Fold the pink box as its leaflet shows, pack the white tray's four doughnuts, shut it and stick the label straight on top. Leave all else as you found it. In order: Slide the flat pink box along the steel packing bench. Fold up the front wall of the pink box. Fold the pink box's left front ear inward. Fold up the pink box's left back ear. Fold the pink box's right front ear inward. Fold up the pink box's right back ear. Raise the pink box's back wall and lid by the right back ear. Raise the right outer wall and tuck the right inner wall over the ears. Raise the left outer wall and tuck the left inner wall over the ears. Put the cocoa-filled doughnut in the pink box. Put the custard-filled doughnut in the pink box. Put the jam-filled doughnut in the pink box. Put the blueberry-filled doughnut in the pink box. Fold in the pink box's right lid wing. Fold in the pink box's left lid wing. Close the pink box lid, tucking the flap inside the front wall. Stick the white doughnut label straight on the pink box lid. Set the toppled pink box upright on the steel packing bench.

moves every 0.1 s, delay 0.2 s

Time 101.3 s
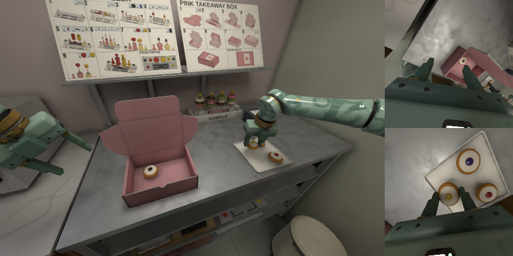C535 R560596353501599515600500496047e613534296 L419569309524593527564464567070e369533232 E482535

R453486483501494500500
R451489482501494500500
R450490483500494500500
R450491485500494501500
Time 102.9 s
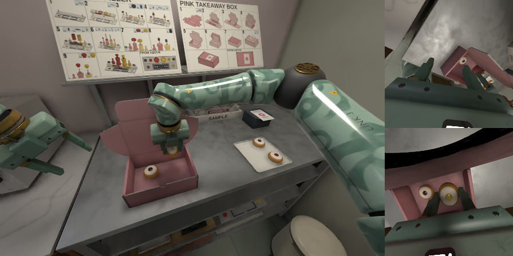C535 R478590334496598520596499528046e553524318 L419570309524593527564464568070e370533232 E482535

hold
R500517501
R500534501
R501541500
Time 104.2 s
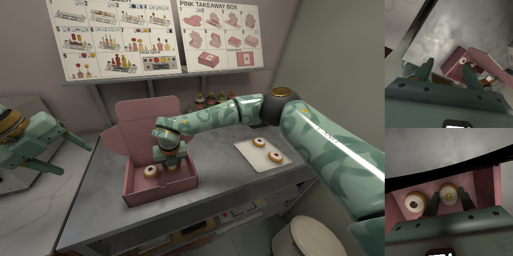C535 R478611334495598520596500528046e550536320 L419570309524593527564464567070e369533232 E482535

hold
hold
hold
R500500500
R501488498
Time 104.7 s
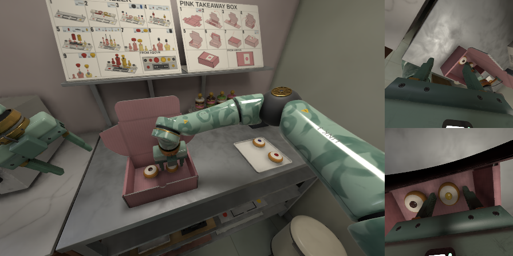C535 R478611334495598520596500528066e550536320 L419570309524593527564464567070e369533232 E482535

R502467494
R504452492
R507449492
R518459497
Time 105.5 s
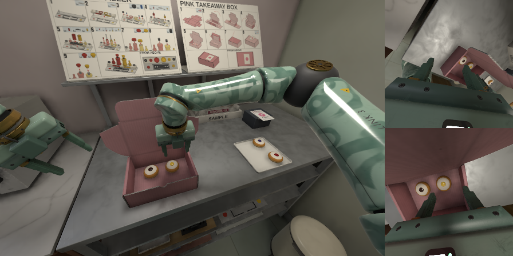C535 R489586333494598520596500528066e566521317 L419570309524593527564463567070e369533232 E482535

R551501512499513500500
R551501513499516500500
R550501512499516499500
R551503510498517499500
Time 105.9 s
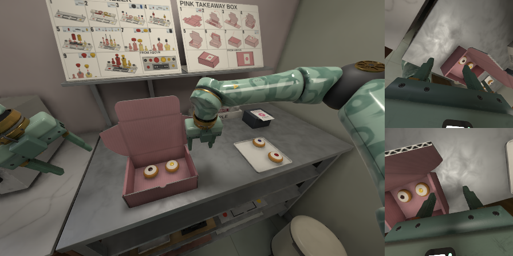C535 R511586338496598520599501513066e585523312 L419570309524593527564463567070e369533232 E482535

R550504508498516500500
R550505505499516500500
R551507503499517500500
R550507502499516500500
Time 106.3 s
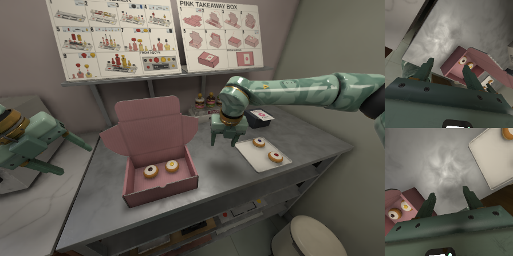C535 R534588342501598518599501488066e602526304 L419570309524593527564463567070e369533232 E482535

R550507502499516500500
R551507502499516499500
R552508501499517499500
R551507502499517500500
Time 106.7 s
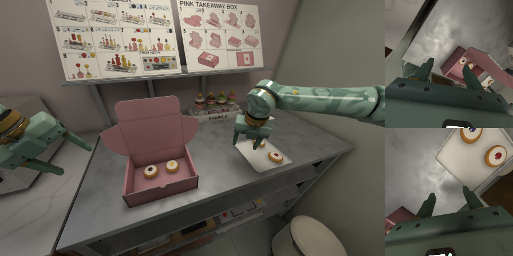C535 R556591343505599515593501464066e615532294 L419570309524593527564463567070e369533232 E482535

R551507502499516500500
R550508502499516500500
R550507502499516500500
R539505501499512499500
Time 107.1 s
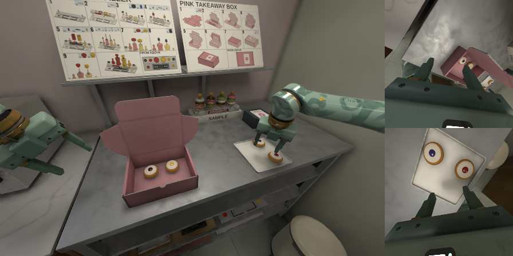C535 R578595344508599512581501442066e624539283 L419570309524593527564463567070e369533232 E482535

R519502500500506499500
hold
hold
hold
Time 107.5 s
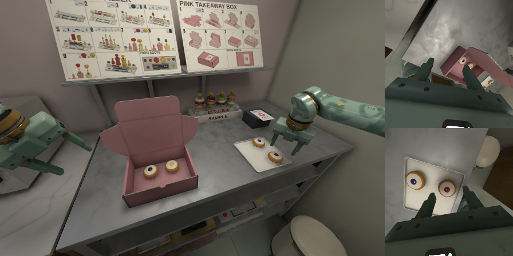C535 R592597344509599510572500431066e626542278 L419570309524593527564464567070e369533232 E482535

hold
R498518502
R497534503
R498532502
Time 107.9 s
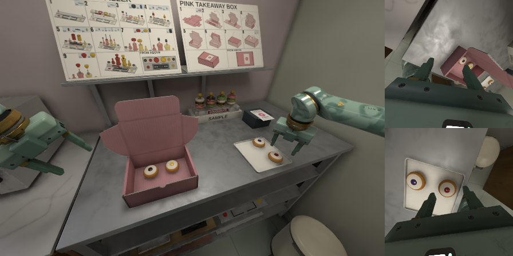C535 R591600345510599510572500431066e626542279 L419570309524593527564463567070e369533233 E482535

R499521500500500500497
R500511499500500500496
R500506500
R500504500
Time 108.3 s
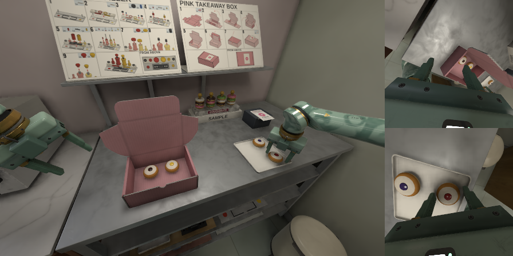C535 R591610345510599509572499431062e625543281 L419570309524593527564464567070e369533232 E482535

R500504500500500501497
hold
R500503500501500501497
hold
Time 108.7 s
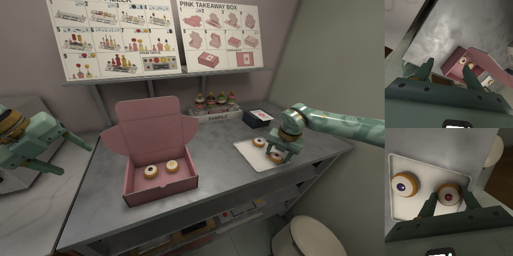C535 R591610345511599509572498431059e625542282 L419570309524593527564463567070e369533233 E482535

R500503500501500501497
hold
hold
hold
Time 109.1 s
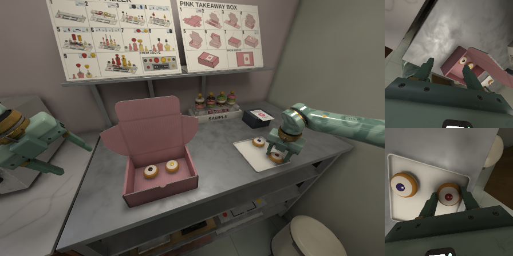C535 R591610345511599509572498431055e625543282 L419570309524593527564463567070e369533233 E482535

R499481500
R495461500
R480460498501496501497e498489505
R464470497501492500496e491485514
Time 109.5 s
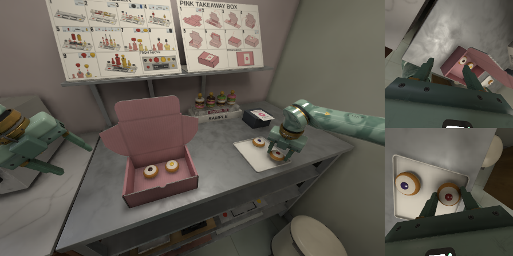C535 R590602345510599509572499431054e625542280 L419570309524593527564464568070e369533232 E482535

R454482498501490500509e485484522
R450490498500489500497e482484524
R449492497501488500500e478485525
R449493497501487500497e477486525
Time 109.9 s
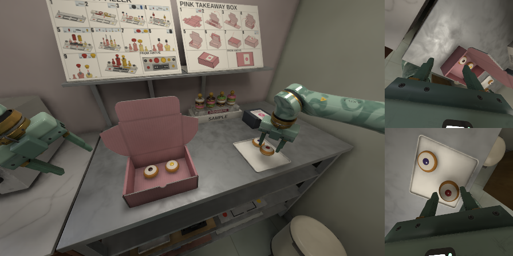C535 R568593344509599512583500444049e619535289 L419570309524593527564464567070e369533232 E482535

R458494498501489500500e479489521
R480497499500495501497e489495510
R496499499
hold
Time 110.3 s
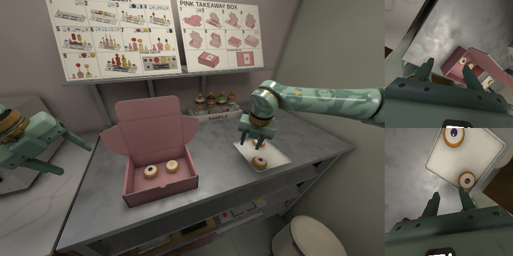C535 R555591344507599514589500454043e611530297 L419570309524593527564464567070e369533232 E482535

hold
R514505495500499500523
R530511490500497500500
R537513488499496500500
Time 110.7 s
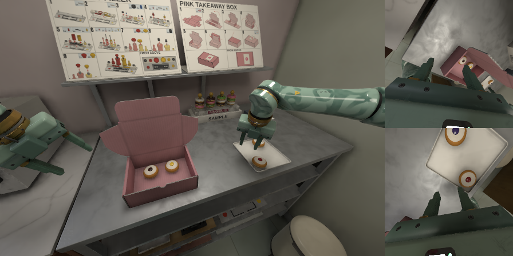C535 R557592343507599514589500454048e614531295 L419570309524593527564463567070e370533232 E482535

R533513489499495500500
R519508493499496500500
R506502497
hold
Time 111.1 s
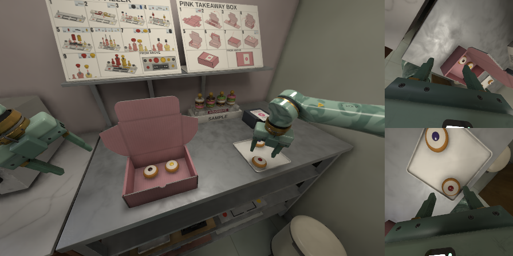C535 R570597339505599513592500461066e622538285 L419570309524593527564463567070e369533232 E482535

hold
R500517502
R499532503
R499530502
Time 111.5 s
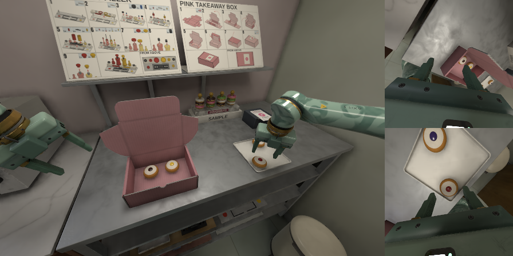C535 R570600339506599513592500460066e622538286 L419570309524593527564463567070e369533233 E482535

R499521500500500500497
R500512499501500500496
R500506499
R500502500
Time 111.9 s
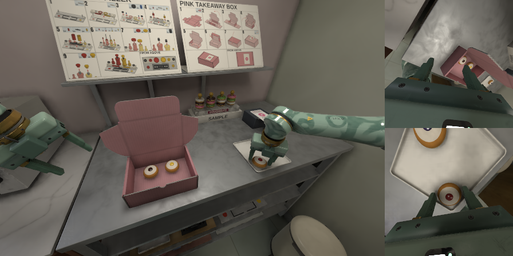C535 R570611339506599513592500460062e621540287 L419570309524593527564464567070e369533232 E482535

hold
hold
R500499499500500500497
hold
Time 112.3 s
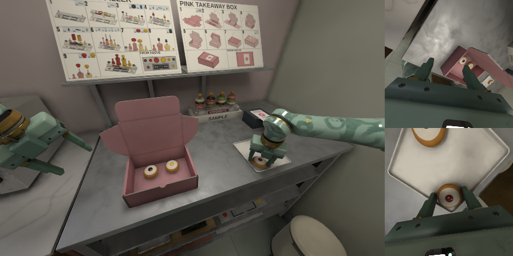C535 R570611339506599513592500460062e621540287 L419570309524593527564464567070e369533232 E482535

R500500500500500500497
hold
R500500499500500500497
R500499499
